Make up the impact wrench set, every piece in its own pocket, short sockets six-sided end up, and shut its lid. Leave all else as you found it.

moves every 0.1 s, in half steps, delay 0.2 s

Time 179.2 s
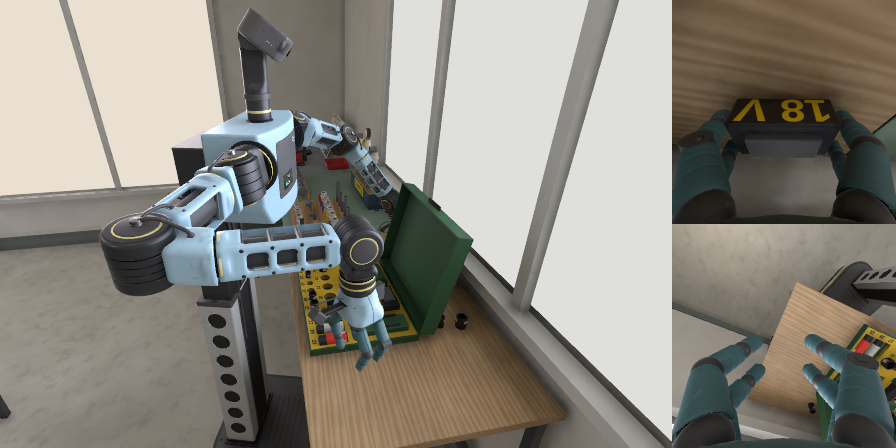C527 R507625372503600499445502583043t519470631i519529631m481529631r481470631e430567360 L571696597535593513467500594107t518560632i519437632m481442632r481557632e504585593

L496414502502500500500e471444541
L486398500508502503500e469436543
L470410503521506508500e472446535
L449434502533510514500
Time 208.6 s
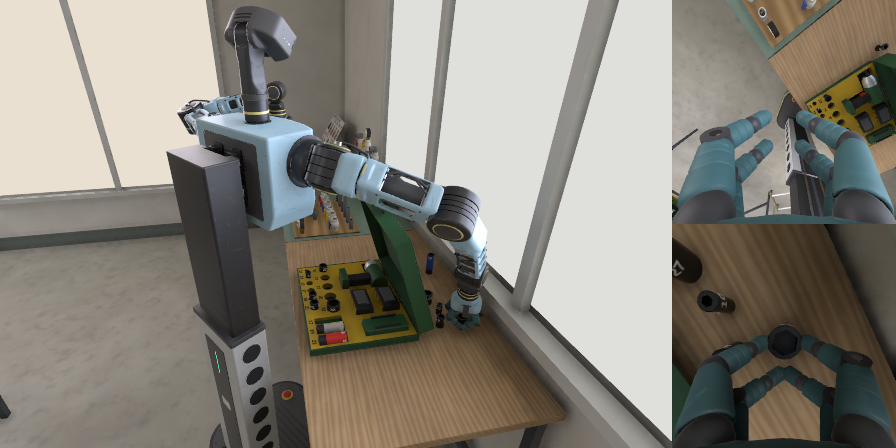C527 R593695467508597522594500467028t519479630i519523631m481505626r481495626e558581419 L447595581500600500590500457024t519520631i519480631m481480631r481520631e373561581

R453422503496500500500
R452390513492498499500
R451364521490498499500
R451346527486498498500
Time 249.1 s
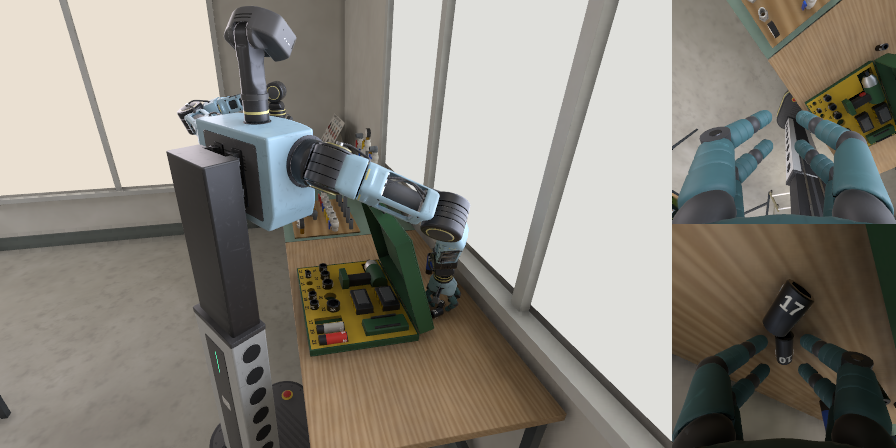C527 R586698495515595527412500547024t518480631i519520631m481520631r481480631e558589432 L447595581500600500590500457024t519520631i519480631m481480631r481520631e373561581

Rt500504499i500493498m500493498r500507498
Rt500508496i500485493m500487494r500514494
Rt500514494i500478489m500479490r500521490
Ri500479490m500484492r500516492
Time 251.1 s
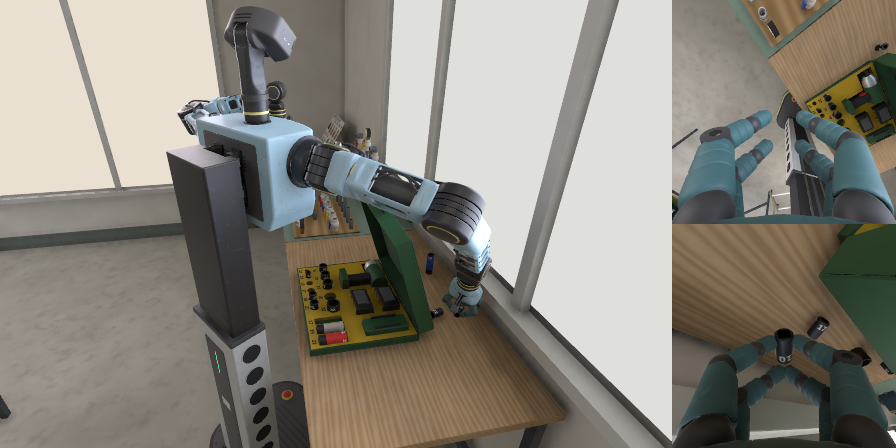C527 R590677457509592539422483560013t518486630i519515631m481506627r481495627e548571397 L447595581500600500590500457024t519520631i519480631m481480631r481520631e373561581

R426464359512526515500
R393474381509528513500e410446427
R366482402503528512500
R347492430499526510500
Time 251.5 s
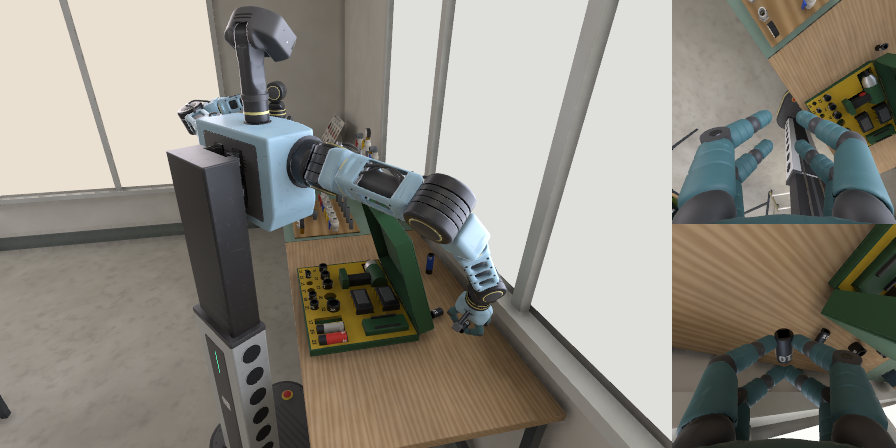C527 R581671435508590544432473568013t518486630i519515631m481506627r481495627e537562385 L447595581500600500590500457024t519520631i519480631m481480631r481520631e373562581

R334498451497524508500
R331506465495522506500
R330512469492522503500
R342524470488520501500
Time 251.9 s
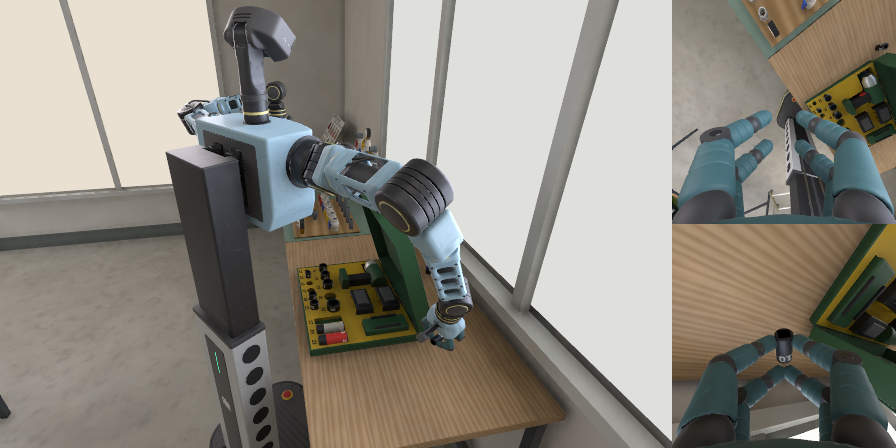C527 R558671426510590541443471577013t518486630i519515631m481506627r481495627e525553379 L447595581500600500590500457024t519520631i519480631m481480631r481520631e373562581

R362534470484518496500
R405548471479510490500
R447562470474504485500e578552539
R489580471468498480500e591578551
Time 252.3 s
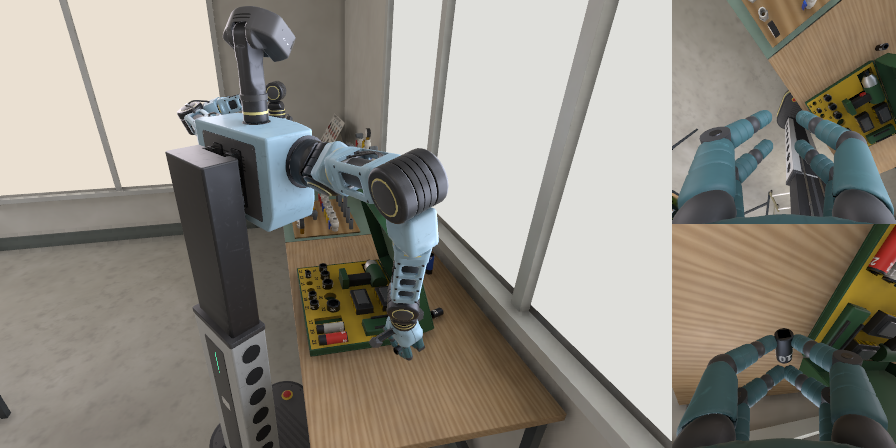C527 R536675421516593534451478584013t518486630i519515631m481506627r481495627e526551380 L446595581500600500590500457024t519520631i519480631m481480631r481520631e373562581

R515596474466494480500e586598556
R520596482474494483500e569600552
R513584489483496490500t500512495i500478489
R504556496
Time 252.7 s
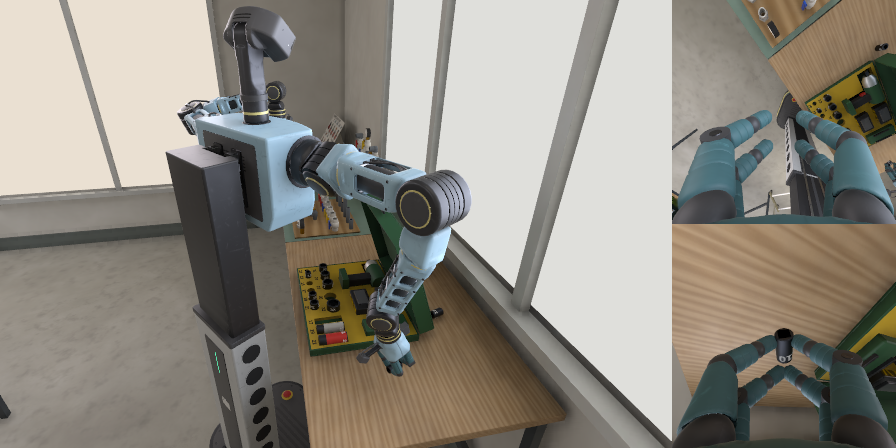C527 R536688417525595520448496585013t518486630i519515631m481506627r481495627e539564387 L447595581500600500590500457024t519520631i519480631m481480631r481520631e373562581

hold
hold
hold
hold
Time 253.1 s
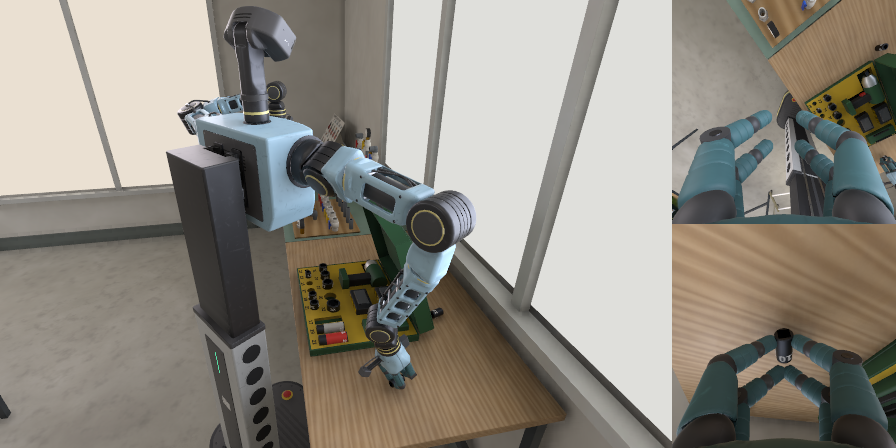C527 R537695416527595517447500585013t518486630i519515631m481506627r481495627e543571391 L447595581500600500590500457024t519520631i519480631m481480631r481520631e373561581

hold
R500502500
R500506500498502502500
R500510500498502504500
R500514500
R500514500498500504500
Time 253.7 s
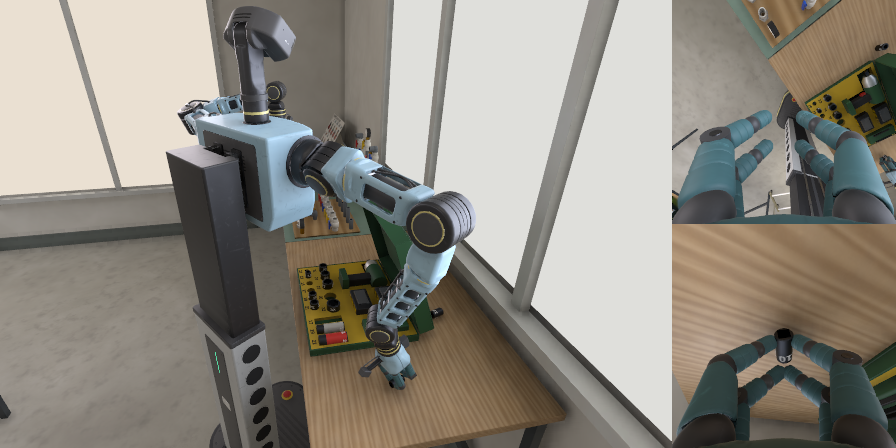C527 R537696416526595516448500585013t518486630i519515631m481506627r481495627e543572391 L447595581500600500590500457024t519520631i519480631m481480631r481520631e373561581

R498514500
R498512500
R498510500
R498498500
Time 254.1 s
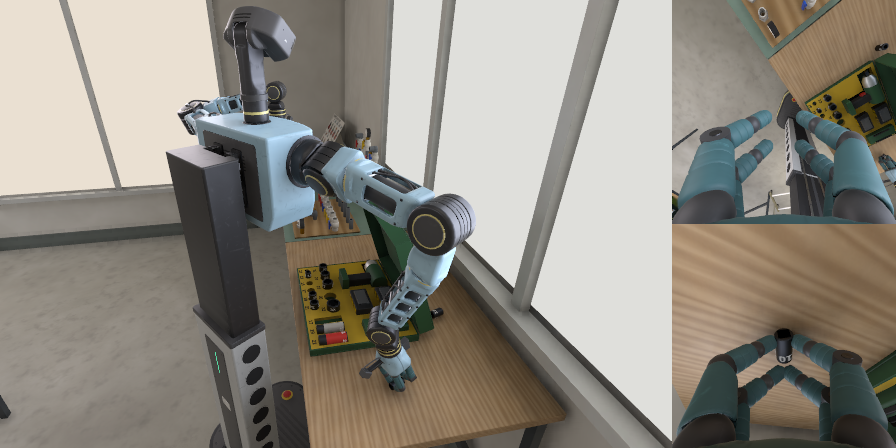C527 R537698416524596515448500585013t518486630i519515631m481506627r481495627e543574392 L447595581500600500590500457024t519520631i519480631m481480631r481520631e373561581

hold
hold
R500500498
hold
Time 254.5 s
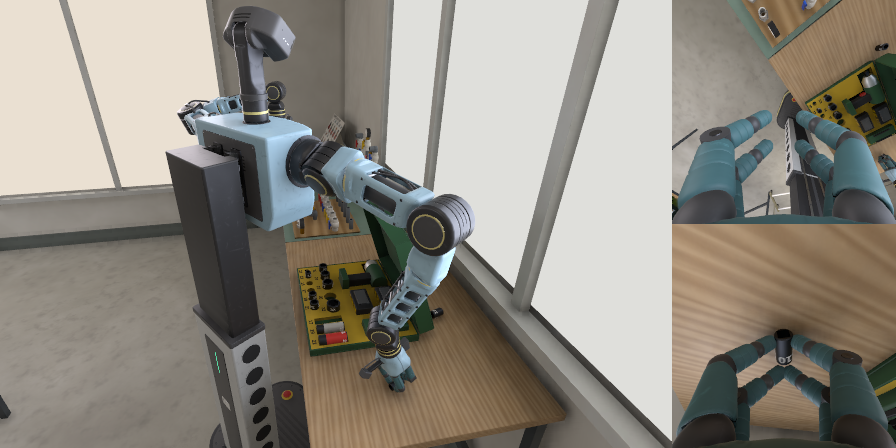C527 R537698417524596514448500585013t518486630i519514630m481506627r481495627e543574392 L447595581500600500590500457024t519520631i519480631m481480631r481520631e373562581

hold
Rt501511495i500482492m500490495r500510495
Rt500505498i500492497m500496498r500504498
Rt500499500i500501500m500501500r500499500
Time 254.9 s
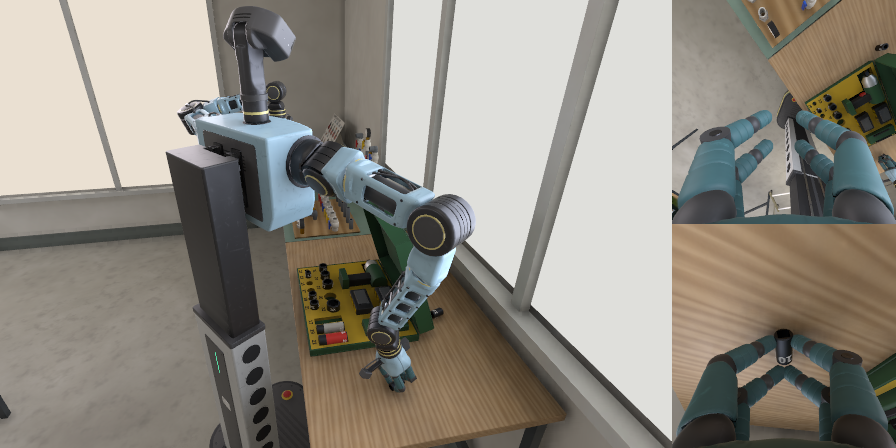C527 R537698416524596514448500585013t518486630i519514630m481506627r481494627e543574392 L447595581500600500590500457024t519520631i519480631m481480631r481520631e373562581

Rt500497500i500503500m500503500r500497500
Rt500496500i500503500m500504500r500496500
hold
Rt500499500
Ri500501500m500505501r500495501
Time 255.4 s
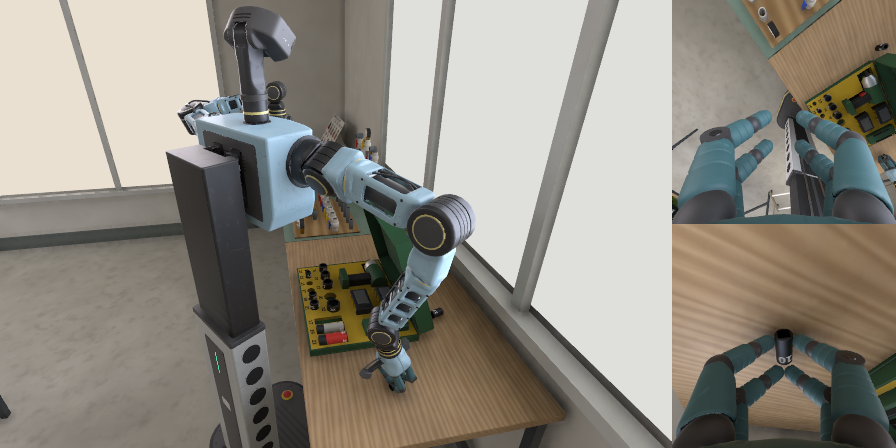C527 R537698416524596514448500585020t518482630i519518630m481509627r481491628e543574392 L447595581500600500590500457024t519520631i519480631m481480631r481520631e373562581

Rt500500501m500507503r500493503
Rt500499501i500502501m500507503r500492503
Rm500506502r500494502
Rm500504501r500496501
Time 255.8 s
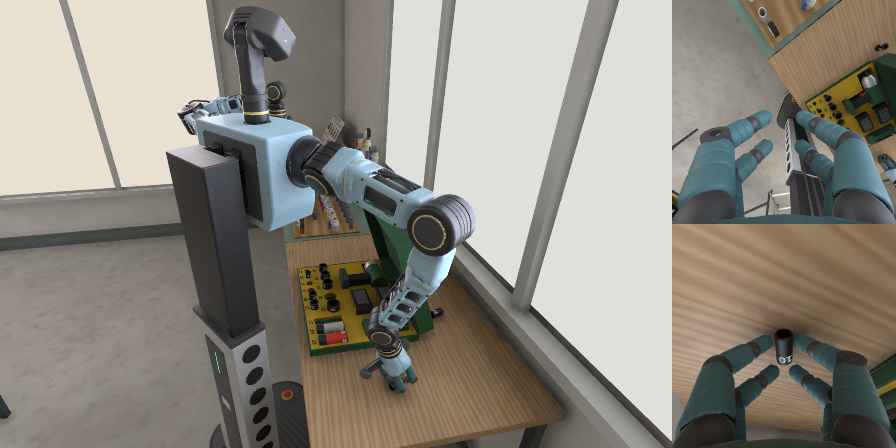C527 R537698416524596514448500585022t518481631i519519631m481516630r481484630e543574392 L447595581500600500590500457024t519520631i519480631m481480631r481520631e373561581

Rm500503501
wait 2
R498474500t500490500i500509499m500510500r500490500
R498450500500502500500t500484500i500516500m500516500r500483501
R494432499502508502500i500514500r500485500
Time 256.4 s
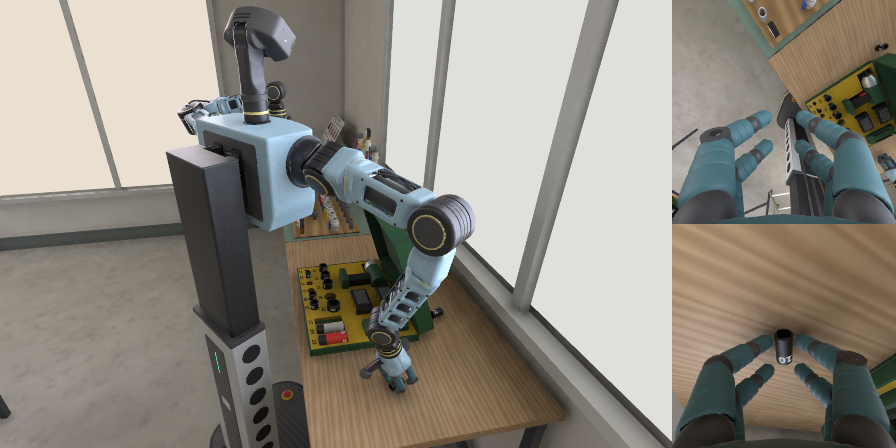C527 R537698416524596514448500585024t518480631i519520631m481520631r481481631e543573392 L447595581500600500590500457024t519520631i519480631m481480631r481520631e373562581

R488432499501518506500
R474442497502538516500
R462452498501558524500
R452464497501576530500
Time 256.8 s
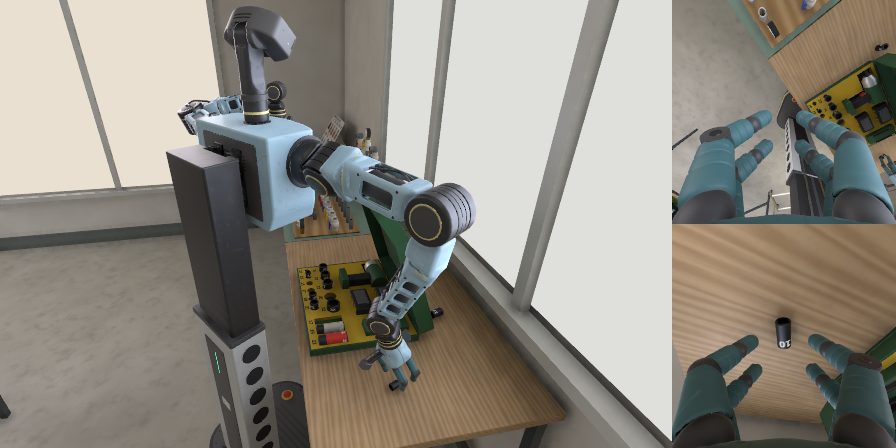C527 R536689416523596513452500588053t518465631i519534631m481534631r481465631e540564388 L447595581500600500590500457024t519520631i519480631m481480631r481520631e373562581

R448472496498586534500
R444478496494592534500
R442482497492594533500
R440484497486594531500
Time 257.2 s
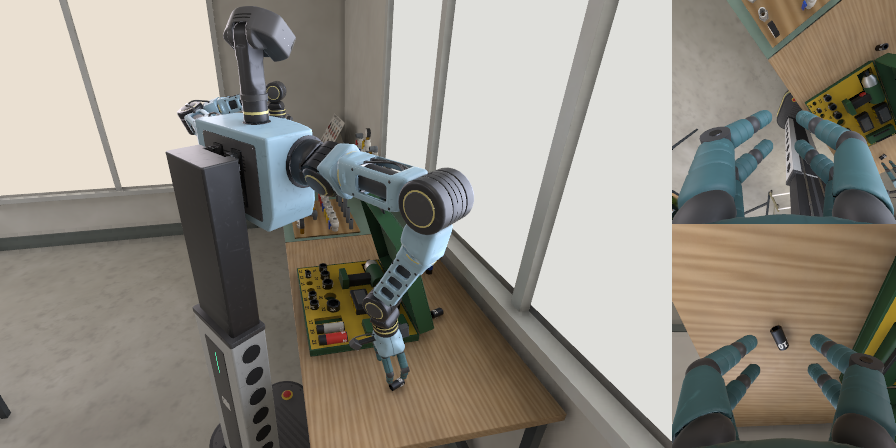C527 R529684416512599506489495599054t518465631i519535631m481535631r481464631e538558386 L447595581500600500590500457024t519520631i519480631m481480631r481520631e373562581

R442484497483594528500
R442486495479594528500
R442486495475592527500
R446488496469590525500
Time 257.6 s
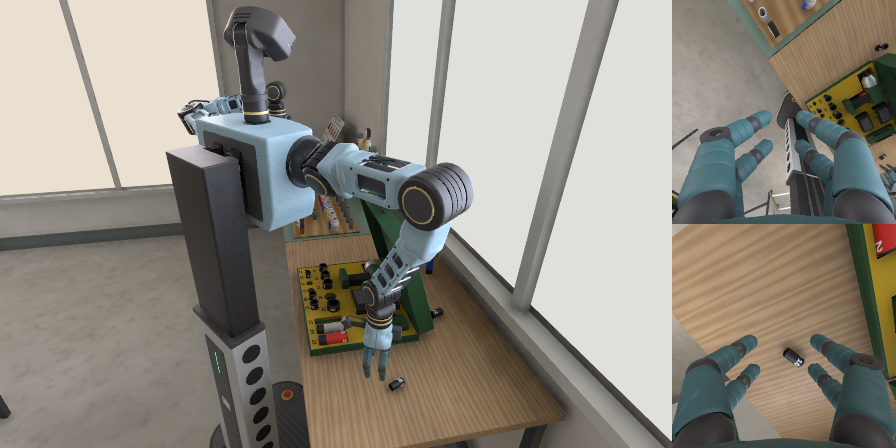C527 R520681415497600497539504592055t518465631i519535631m481535631r481464631e538558386 L447595581500600500590500457024t519520631i519480631m481480631r481520631e373561581

R454488497463584524500
R474490499459580522500
R496494500458578519500
R520498502454580517500
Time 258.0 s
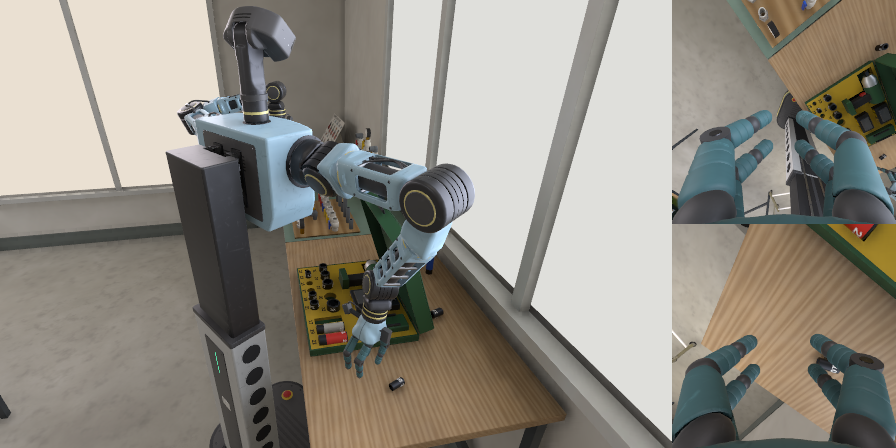C527 R512679414480597486574524562055t518465631i519535631m481535631r481464631e539560387 L447595581500600500590500457024t519520631i519480631m481480631r481520631e373561581

R538500504450582512500
R547502507447584510500
R553502508445584506500
R557502509441582501500
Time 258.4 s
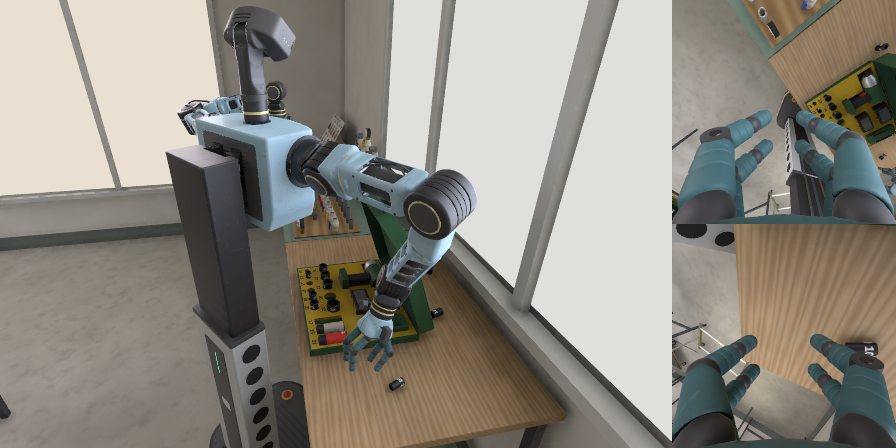C527 R515679414464590475589541519055t518465631i519535631m481535631r481464631e542564390 L447595581500600500590500457024t519520631i519480631m481480631r481520631e373561581

R560502507440580499500
R561504509436576497500
R562506507432574496500
R561506509430570494500
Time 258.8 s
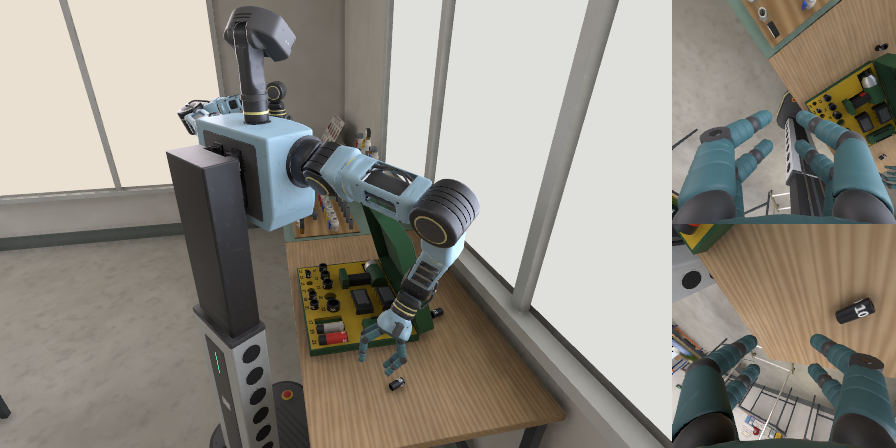C527 R524679415450580468585540467055t518465631i519535631m481535631r481464631e545571394 L447595581500600500590500457024t519520631i519480631m481480631r481520631e373561581

R560508507430566494500e530552556
R554510506436556493500
R544514505446544494500
R530524503462528494500
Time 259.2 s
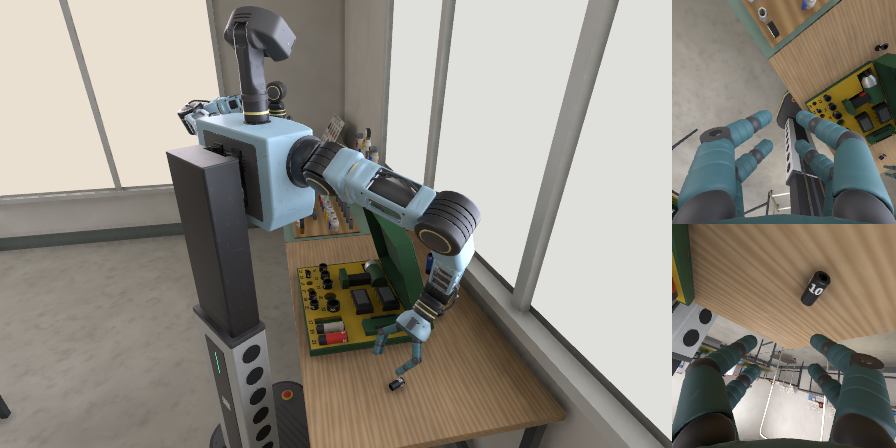C527 R533680416438568462565518427055t518465631i519535631m481535631r481464631e549579401 L447595581500600500590500457024t519520631i519480631m481480631r481520631e373561581

R514532502
R504530500
hold
hold
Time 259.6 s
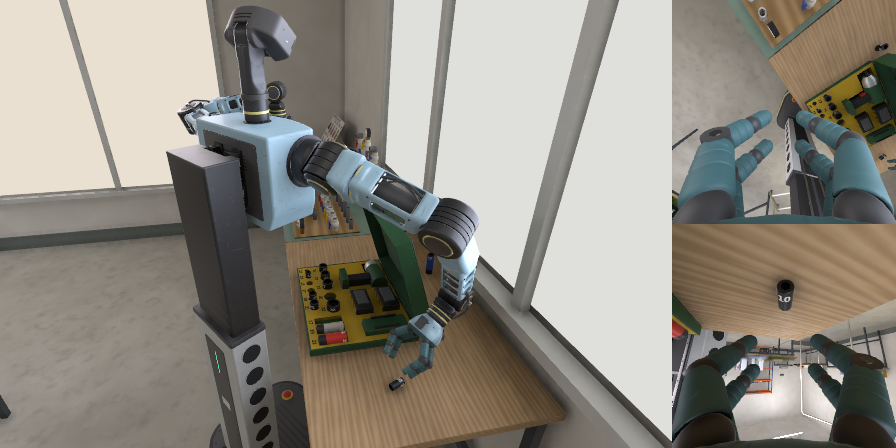C527 R538683417433562459553501415055t518465631i519535631m481535631r481464631e551584407 L447595581500600500590500457024t519520631i519480631m481480631r481520631e373561581

hold
hold
hold
R506484503
R511470507500498500500
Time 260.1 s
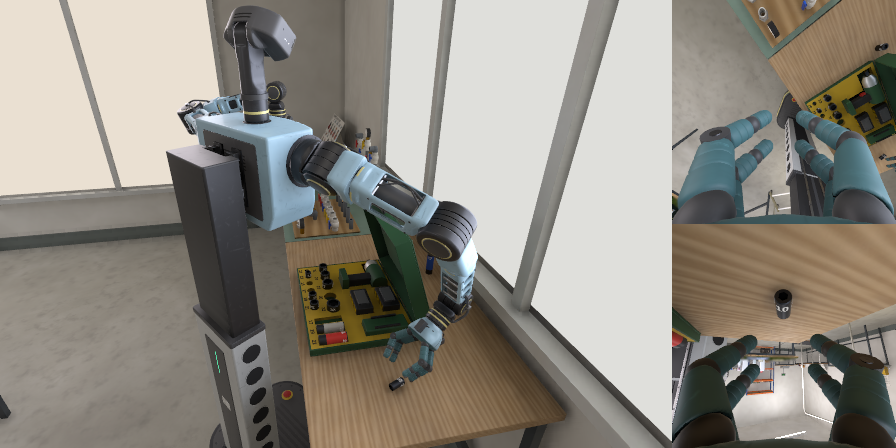C527 R538685417433562458553500415055t518465631i519535631m481535631r481464631e551585408 L447595581500600500590500457024t519520631i519480631m481480631r481520631e373561581

R517466510
R515476512500496500500
R511504507
R506528505
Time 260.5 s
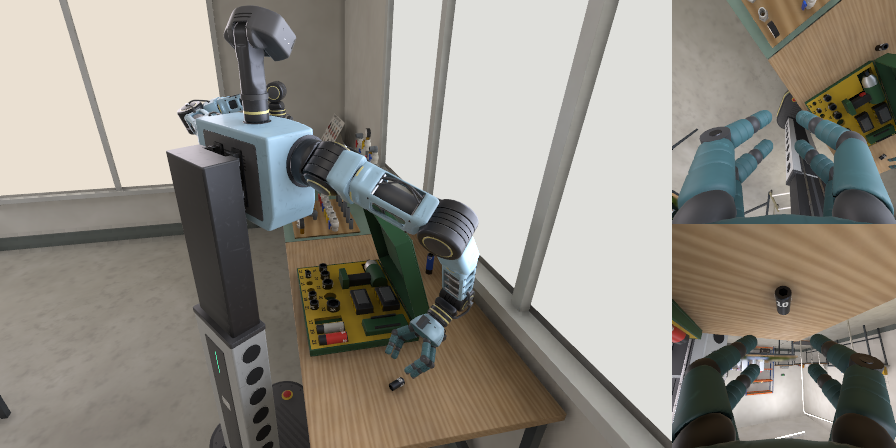C527 R539681418434562458554500416055t518465631i519535631m481535631r481464631e552583407 L447595581500600500590500457024t519520631i519480631m481480631r481520631e373561581

R502532502
hold
hold
hold
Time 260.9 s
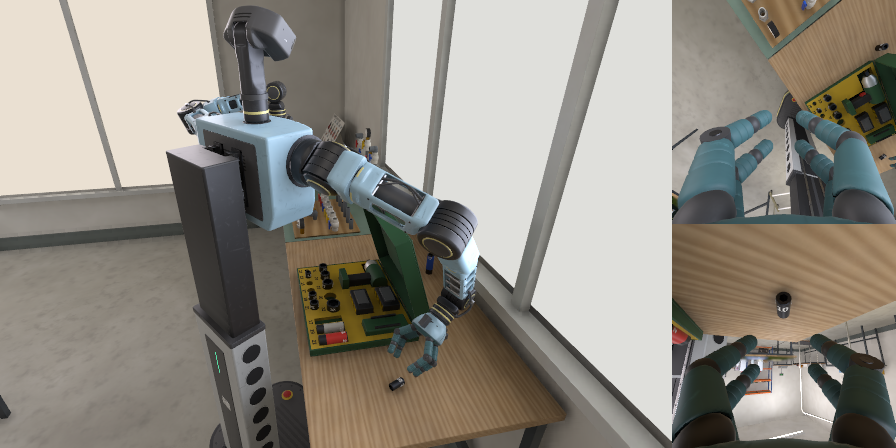C527 R541684419434562457554500416055t518465631i519535631m481535631r481464631e552586410 L447595581500600500590500457024t519520631i519480631m481480631r481520631e373561581

hold
hold
R496514498500504500500t500506500i500494500m500494500r500506500
R494532495500506500500t500512500i500488500m500488500r500512500
R493548495t500505500i500495500m500495500r500505500
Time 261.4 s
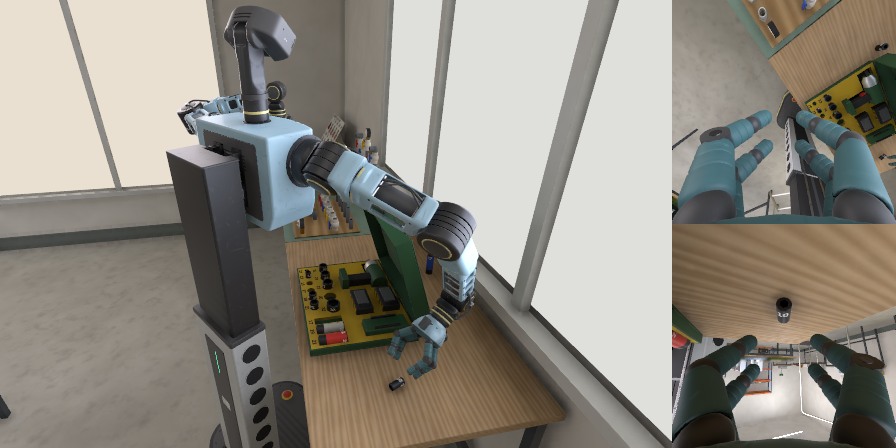C527 R541685419434562457555500416054t518465631i519535631m481535631r481464631e552587410 L447595581500600500590500457024t519520631i519480631m481480631r481520631e373561581

R493556495500504500500t500505499i500492498m500492499r500508499
R493550495t500503500i500496500m500496500r500504500
R494540497t500505499i500493499m500493499r500506499
R494526497t500510497i500485496m500486496r500514496
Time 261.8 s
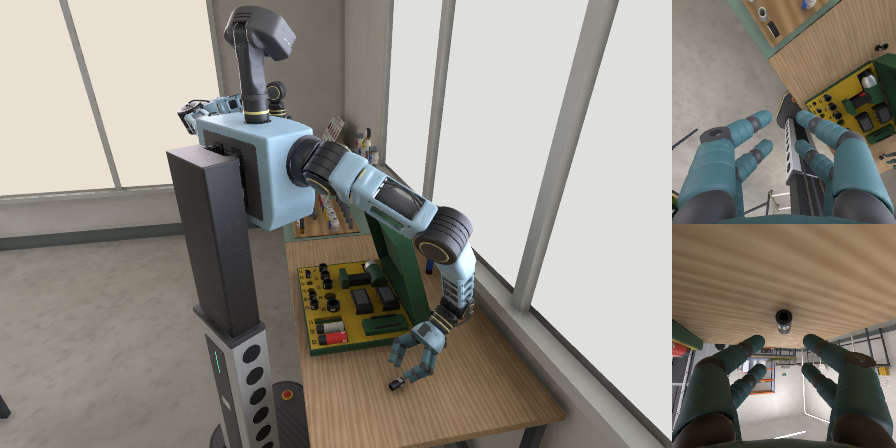C527 R540692418433561459552500415037t518473631i519526631m481526631r481473631e551592414 L447595581500600500590500457024t519520631i519480631m481480631r481520631e373561581

Rt500502500i500497500m500497500r500503500
Rt500498501i500503501m500503501r500498501
Ri500507502
hold
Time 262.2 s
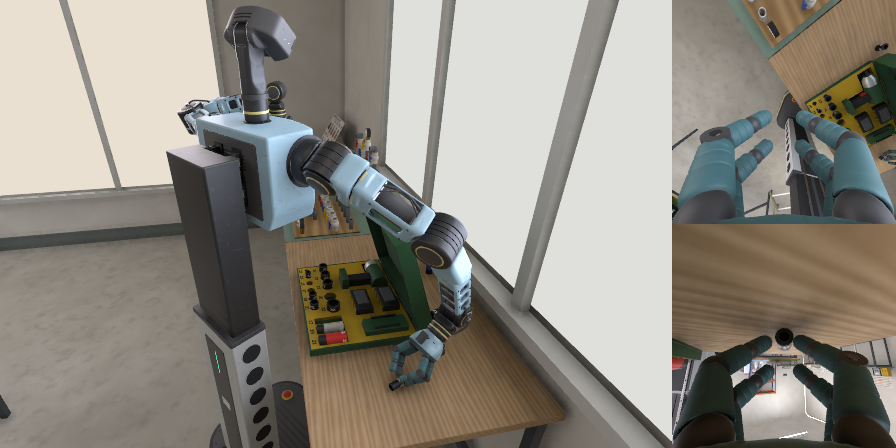C527 R539696418432561459552500414021t518480630i519517629m481518629r481482629e550595415 L447595581500600500590500457024t519520631i519480631m481480631r481520631e373561581

hold
Rt500505500i500494500m500495500r500505500
Rt500511500i500488500m500489500r500511500
Rt500511500i500488500m500489500r500511500
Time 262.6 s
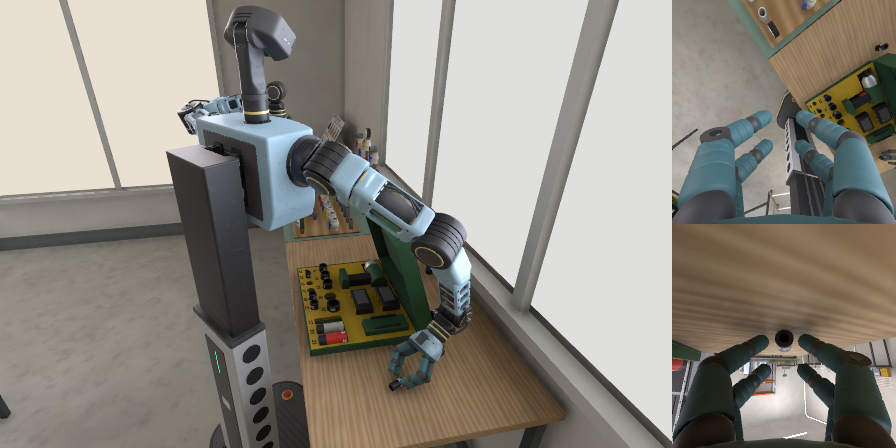C527 R539696418433562459552500415028t518478631i519522631m481522631r481478631e550595415 L447595581500600500590500457024t519520631i519480631m481480631r481520631e373561581

Rt500501500i500498500m500498500r500502500
Rt500505498i500491496m500493497r500507497
Rt500510495i500482491m500486493r500514493
Rt500513494i500480490m500482491r500517491
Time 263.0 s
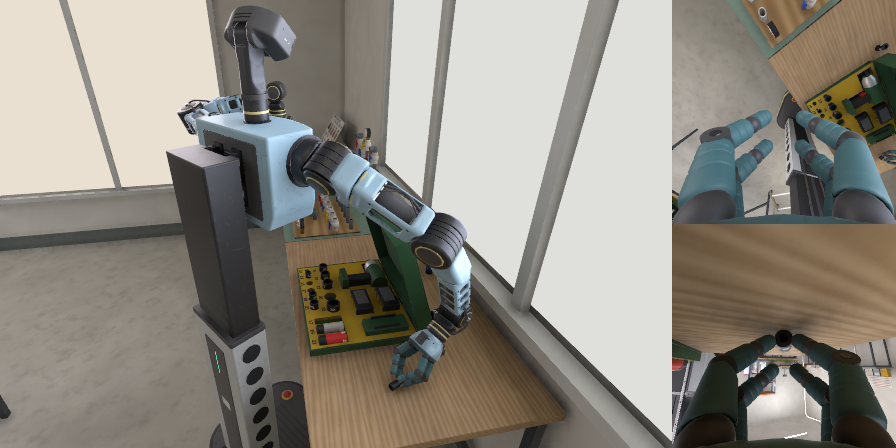C527 R539696418433562459552500415015t518484631i519515631m481514630r481486630e550595415 L447595581500600500590500457024t519520631i519480631m481480631r481520631e373561581

Rt500510496i500486493m500487494r500513494
Ri500491497m500489496
Rt500507498i500490496m500489495r500511495
Rt500495503i500507504m500506503r500494503
Rt500501500i500498500m500497499r500503500
Rt500497502i500507503m500506503r500495503
R498498500t500498501i500503502m500503502
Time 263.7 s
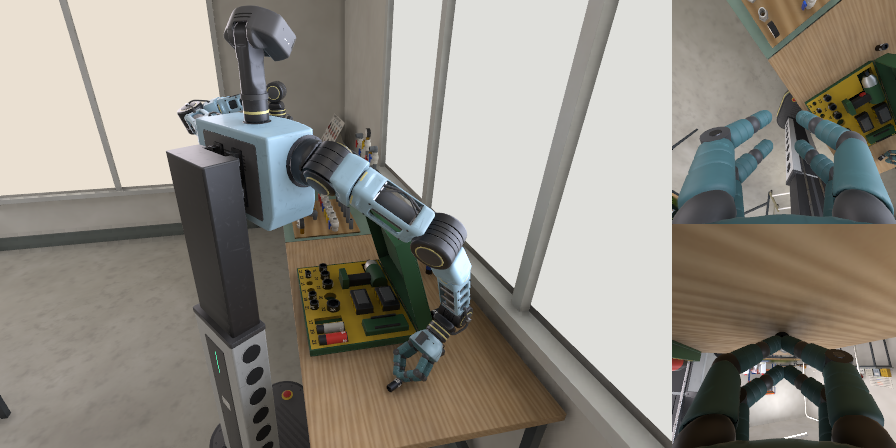C527 R539696418433562459552500415000t518490629i519505628m481507628r481492628e550595415 L447595581500600500590500457024t519520631i519480631m481480631r481520631e373561581

R500494500t500490502i500511503m500511503r500489503
R500486500t500481501i500521502m500520502r500480502
R502480500t500478501i500526501m500524501r500476501
R502474500t500484500m500519500
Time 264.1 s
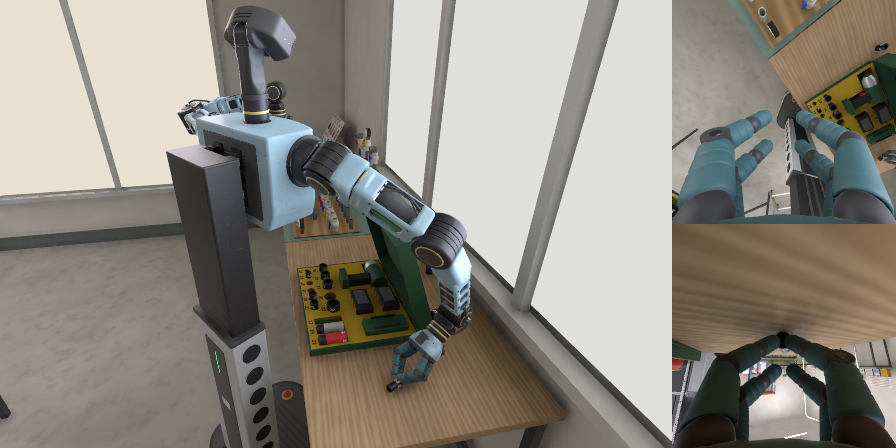C527 R539696418433562459552500415012t518484631i519512631m481513631r481486631e551594415 L447595581500600500590500457024t519520631i519480631m481480631r481520631e373561581

R502472500
R502470502
R502470502
R502470502
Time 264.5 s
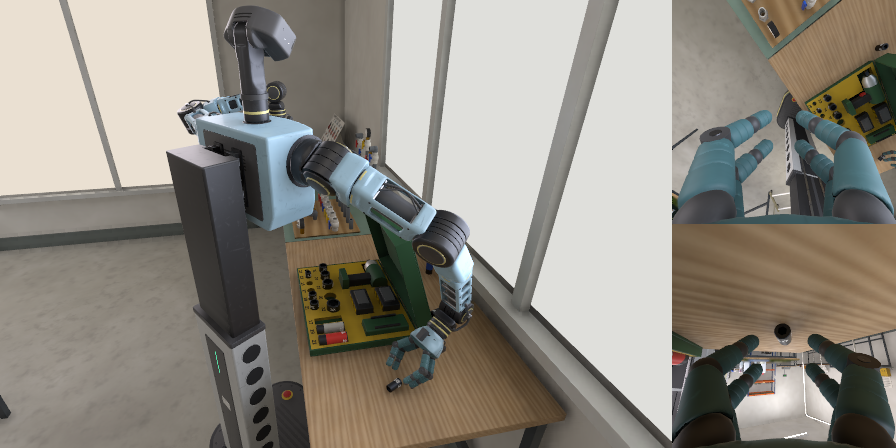C527 R540692418433562459552500415053t518465631i519534631m481535632r481465632e551591413 L447595581500600500590500457024t519520631i519480631m481480631r481520631e373561581

R502470500
R502472502
R502476500
R502482502
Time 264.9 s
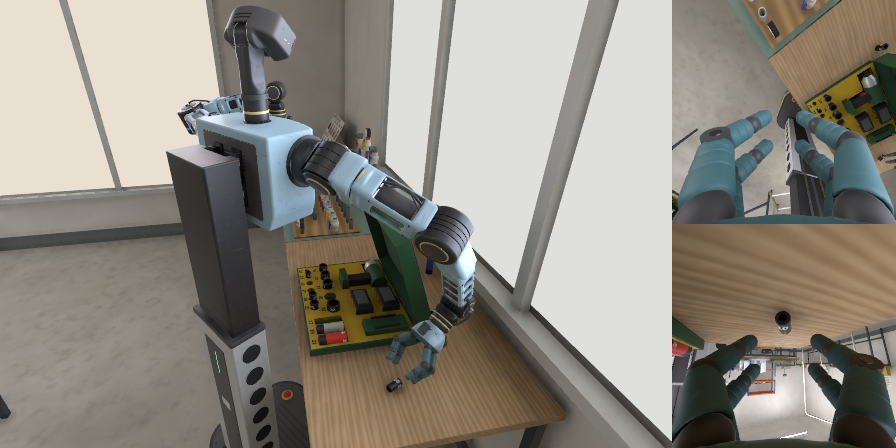C527 R540688419433562459552500415055t518465631i519536631m481536631r481465631e551588410 L447595581500600500590500457024t519520631i519480631m481480631r481520631e373561581

hold
hold
hold
R498498498
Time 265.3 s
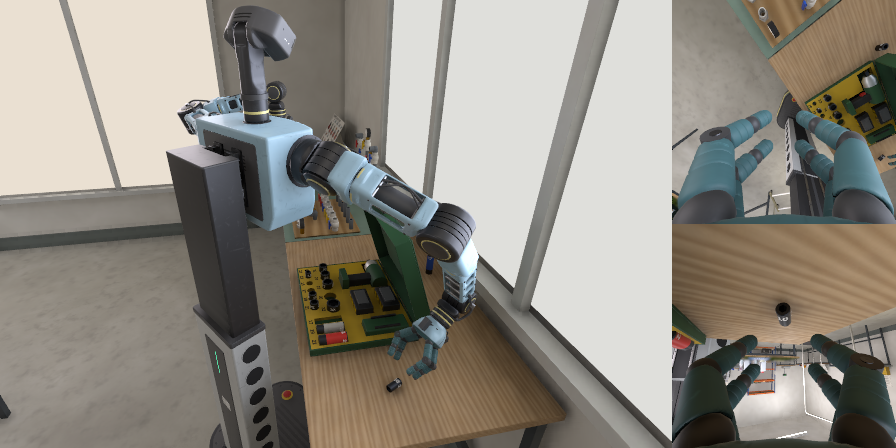C527 R541685419433562459552500415055t518465631i519536631m481536631r481465631e552587409 L447595581500600500590500457024t519520631i519480631m481480631r481520631e373561581

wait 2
R493514495500496500500t500508500i500492500m500492500r500508500
R485532492500492500500t500502499i500496499m500496499r500504499
R481548490500488500500t500507499i500488498m500488498r500512498
R481554490500488500500t500505500i500495500m500495500r500505500
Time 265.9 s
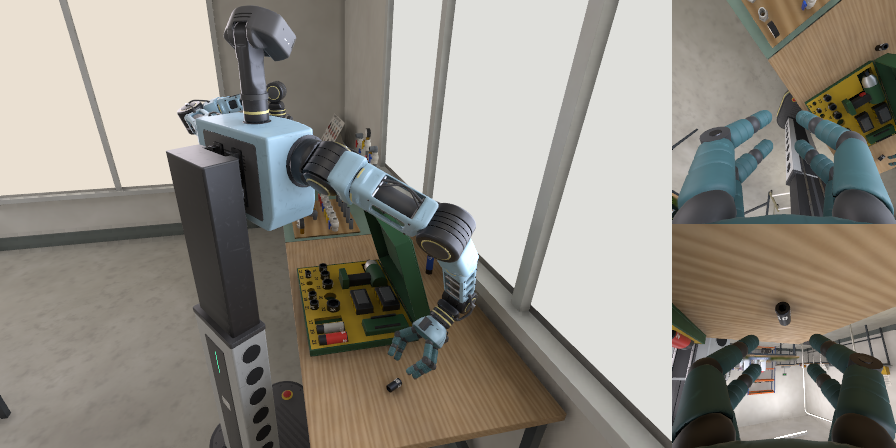C527 R540687418433562458553500415046t518469631i519531631m481532631r481469631e551588410 L447595581500600500590500457024t519520631i519480631m481480631r481520631e373561581

R485550492i500496500m500496500r500505500
R489540495t500504501i500497501m500497501r500503501
R492526497t500505499i500492499m500492499r500508499
Rt500502500i500498500m500498500r500502500
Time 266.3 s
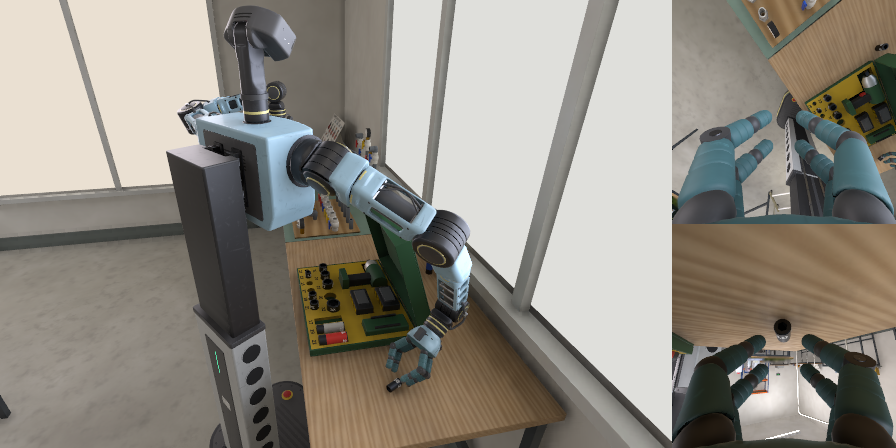C527 R538694417435561455557500418035t518474631i519526631m481526631r481475631e551593414 L447595581500600500590500457024t519520631i519480631m481480631r481520631e373561581

hold
hold
hold
Rt500506500i500495500m500495500r500505500
Rt500512500i500489500m500489500r500511500
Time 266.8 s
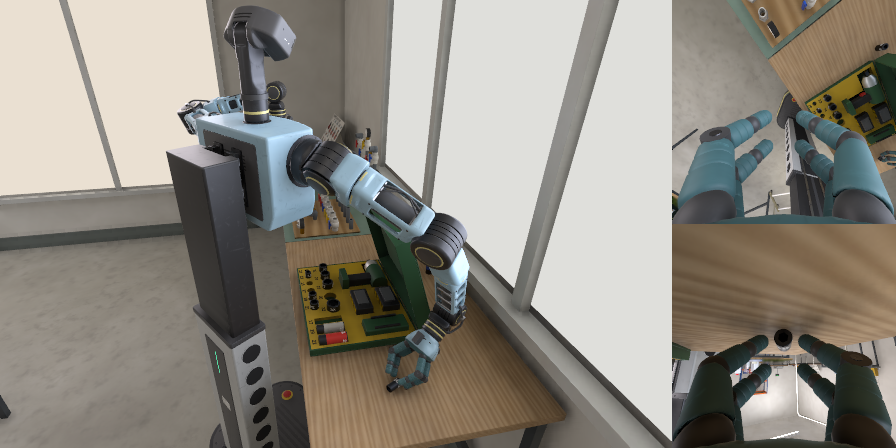C527 R537696417435561455557500418031t518476631i519523631m481523631r481477631e550595415 L447595581500600500590500457024t519520631i519480631m481480631r481520631e373561581

Rt500513500i500489500m500489500r500512500
Rt500502499i500498499m500498499r500503499
Rt500506497i500491497m500492497r500508497
Rt500511494i500482492m500485493r500514493
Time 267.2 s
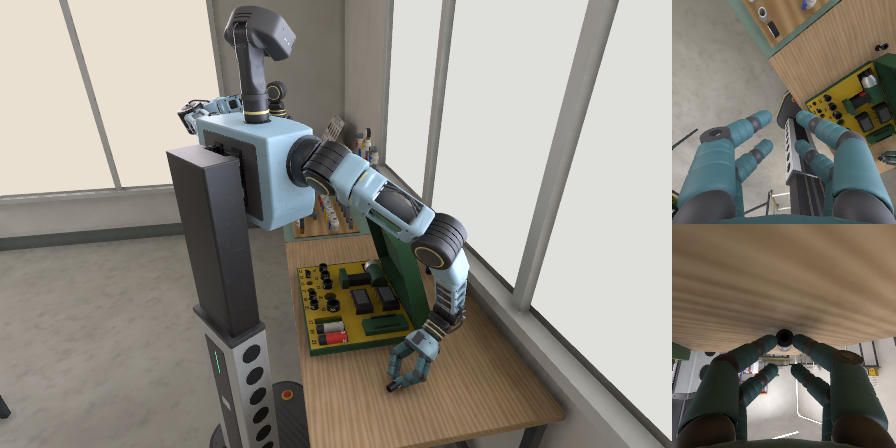C527 R537696417435561455557500418015t518486632i519517631m481514631r481487631e550595415 L447595581500600500590500457024t519520631i519480631m481480631r481520631e373561581

Rr500515493
Rt500507498i500489496m500490496r500510496
Rm500492497r500508497
Rt500506498i500492497m500491496r500509496
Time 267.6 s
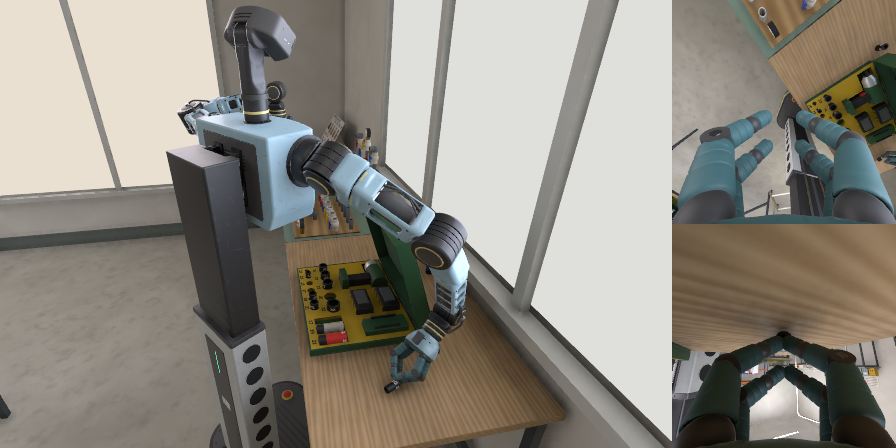C527 R537696417435561455557500418000t518493628i519505628m481506628r481495628e550595415 L447595581500600500590500457024t519520631i519480631m481480631r481520631e373561581

Rt500496502i500504502m500504502r500496502
Rt500501500i500496499m500496499r500504499
Rt500496502i500505503m500505503r500495503
R498498500i500503501m500503501r500497501
R500494500t500490502i500511502m500510502r500490502
R500488500t500481502i500521502m500520502r500480502
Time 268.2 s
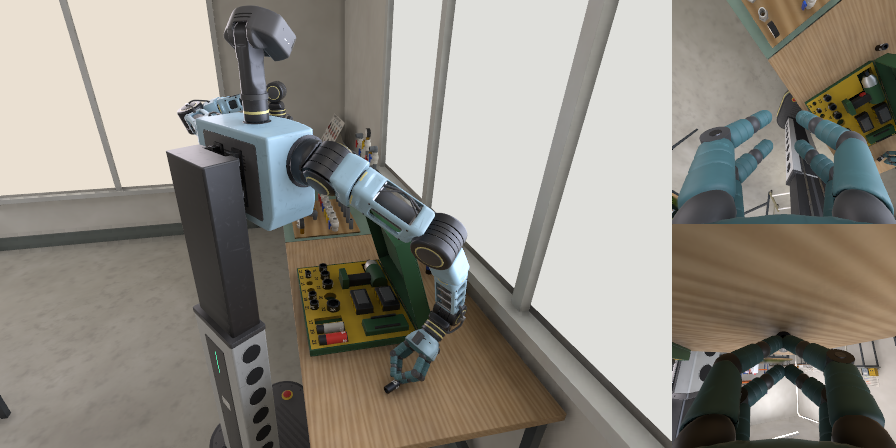C527 R537696417435561455557500418000t518491630i519507629m481509629r481492629e550595415 L447595581500600500590500457024t519520631i519480631m481480631r481520631e373561581

R502480500t500477500i500525501m500524501r500475501
R502476500
R502472502
R502470500
